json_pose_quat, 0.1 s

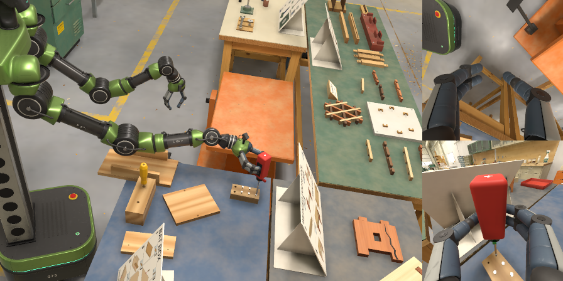R 887 -552 976, 39 -91 -16, -92 -40 2, 35, tips 0 -27 145, 12 26 146, -12 25 146. L 710 108 832, -11 -11 -99, 98 16 -12, 35, tips 0 27 145, 12 -25 147, -12 -25 147. Base. Camera 213 -1619 2108, 30 71 -64, 95 -31 9
{"right": {"position": [0.887, -0.552, 0.976], "rotation": [0.360, 0.641, -0.412, 0.538], "gripper": 0.035, "thumb": [0.000, -0.027, 0.145], "index": [0.012, 0.026, 0.146], "middle": [-0.012, 0.025, 0.146]}, "left": {"position": [0.710, 0.108, 0.832], "rotation": [0.005, -0.644, -0.761, 0.077], "gripper": 0.035, "thumb": [0.000, 0.027, 0.145], "index": [0.012, -0.025, 0.147], "middle": [-0.012, -0.025, 0.147]}, "base": [0.000, 0.000, 0.000]}

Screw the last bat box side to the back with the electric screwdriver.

{"right": {"position": [0.887, -0.552, 0.988], "rotation": [0.360, 0.642, -0.412, 0.537], "gripper": 0.021, "thumb": [0.000, 0.005, 0.131], "index": [0.012, -0.003, 0.134], "middle": [-0.012, -0.003, 0.134]}, "left": {"index": [0.012, -0.026, 0.146], "middle": [-0.012, -0.026, 0.147]}}
